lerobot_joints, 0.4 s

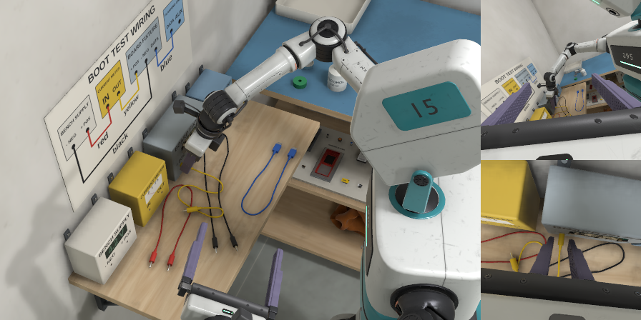R joints 108 52 -117 97 -101 66 67, 571 -325 54, 35 -12 -93, -32 -95 0, 30. L joints 48 42 0 107 -49 84 -48, 379 145 402, -5 -100 -7, -95 7 -32, 128. Torso joints 335. Camera 279 835 1427, 9 -65 -75, -99 -12 -1
{"right_j1.pos": 107.5, "right_j2.pos": 51.9, "right_j3.pos": -116.6, "right_j4.pos": 97.3, "right_j5.pos": -101.3, "right_j6.pos": 66.5, "right_j7.pos": 67.0, "right_grip.pos": 24, "left_j1.pos": 47.9, "left_j2.pos": 41.6, "left_j3.pos": 0.3, "left_j4.pos": 107.1, "left_j5.pos": -48.8, "left_j6.pos": 83.9, "left_j7.pos": -47.7, "left_grip.pos": 100, "t1.pos": 334.5}

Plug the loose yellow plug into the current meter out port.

{"right_j1.pos": 111.9, "right_j2.pos": 52.9, "right_j3.pos": -115.6, "right_j4.pos": 106.3, "right_j5.pos": -99.7, "right_j6.pos": 68.2, "right_j7.pos": 64.3, "right_grip.pos": 24, "left_j1.pos": 47.8, "left_j2.pos": 41.6, "left_j3.pos": 0.3, "left_j4.pos": 107.1, "left_j5.pos": -48.8, "left_j6.pos": 83.9, "left_j7.pos": -47.7, "left_grip.pos": 100, "t1.pos": 334.6}
